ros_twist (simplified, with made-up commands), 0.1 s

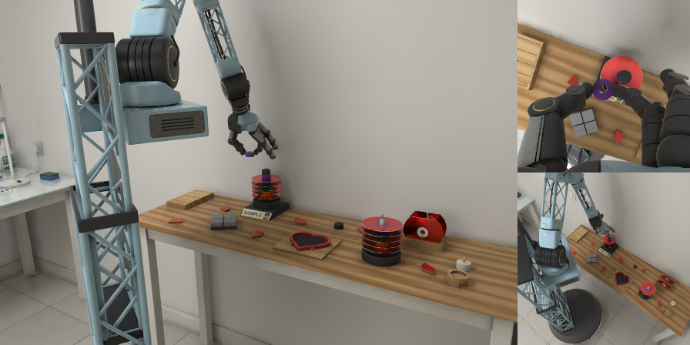R 493 336 1058, 30 30 -91, 74 -67 3, 30, tips 0 -28 176, 30 95 176, 0 24 178, -30 97 176. Camera -196 -1181 1403, 42 87 -25, 90 -44 -3

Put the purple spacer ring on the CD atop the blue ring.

twist: {linear: {x: 0.091, y: -0.220, z: -0.021}, angular: {x: -0.03, y: 0.03, z: -0.43}}
gripper: {position: 0.015}
thumb: {thumb_x: 0.000, thumb_y: 0.000, thumb_z: 0.000}
index: {index_x: 0.000, index_y: 0.000, index_z: 0.000}
middle: {middle_x: 0.000, middle_y: 0.000, middle_z: 0.000}
ring: {ring_x: 0.000, ring_y: 0.000, ring_z: 0.000}
